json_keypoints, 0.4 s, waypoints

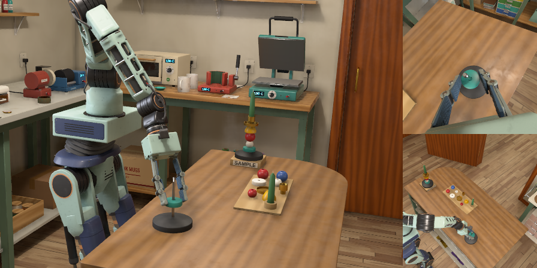R 440 -333 88, 42 -33 -84, -64 -77 -1, 50. Base. Camera 978 -1677 624, -32 92 -24, 94 33 4
{"arm": {"points": [389.8, -292.9, 189.5, 462.5, -305.9, 88.6, 417.6, -360.2, 87.9]}, "base": [0.0, 0.0, 0.000]}

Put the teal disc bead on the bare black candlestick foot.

{"arm": {"points": [389.4, -292.1, 149.8, 459.4, -308.7, 49.0, 420.3, -356.1, 48.4]}}
